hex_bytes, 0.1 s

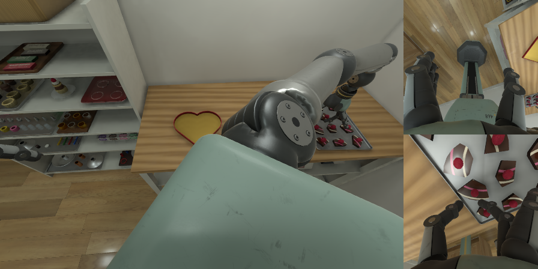R 600 578 511, 1 100 -1, 90 -1 -44, 27, tips 0 -24 145, 23 101 130, 0 21 147, -23 101 130. L -334 237 60, 0 100 0, 50 0 87, 126, tips 0 76 145, 23 -74 147, 0 -74 147, -23 -74 147. Base. Head -60 54. Camera 1462, 0 81 58, 100 0 0

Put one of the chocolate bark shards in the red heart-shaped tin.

800800800800800800C89800800800800800800800800800800800800800800800800800800000800800800800800800800800800800800800800800800800800
